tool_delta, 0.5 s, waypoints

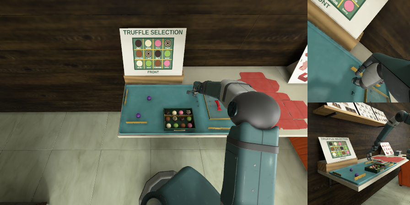R 275 725 524, 0 100 0, 14 0 99, 1, tips 15 35 124, 16 59 125, 6 43 74. Base. Head 55 58. Camera 797, 0 85 53, 100 0 0

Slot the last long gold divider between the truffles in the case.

R501500500500500500501t500500500i500500500m500500500 B590500499 E499500
